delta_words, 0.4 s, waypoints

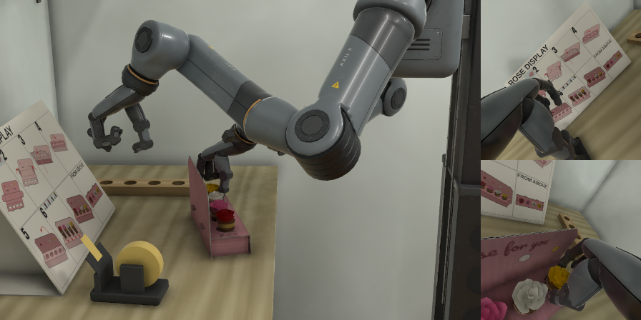R -70 554 1526, -11 99 -8, -72 -2 69, 19, tips 17 21 124, 25 68 125, 6 45 64, -14 42 57. L -220 382 1266, 8 100 -2, 97 -8 -24, 28, tips 18 -16 108, 27 -77 109, 6 -44 75, -13 -40 67. Base. Camera 618, 0 30 95, 100 1 0

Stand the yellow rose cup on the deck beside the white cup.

R right 0 tipaway 0 open 9t500492500i501509500m500499502r500499502 L right 0 open 1t500500500i500500500m500500501r500500500 B500500500
